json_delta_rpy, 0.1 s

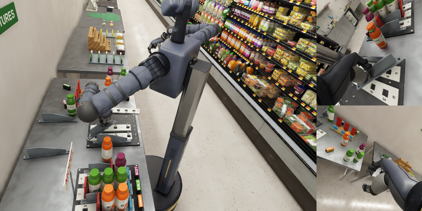R 364 -430 317, 1 -2 -100, 91 42 0, 38, tips 15 20 124, 24 74 126, 6 73 125, -10 40 66, -22 39 60. L 296 290 101, 0 0 -100, 98 -18 0, 0, tips 15 -41 124, 23 -55 125, 6 -54 126, -10 -43 56, -22 -41 51. Base. Camera -276 974 921, 28 -76 -59, -88 -45 16

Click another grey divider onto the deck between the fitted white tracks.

{"left": {"position": {"x": -6.8, "y": -6.9, "z": -0.2}, "rotation": {"roll": -0.1, "pitch": 0.1, "yaw": -3.9}}}
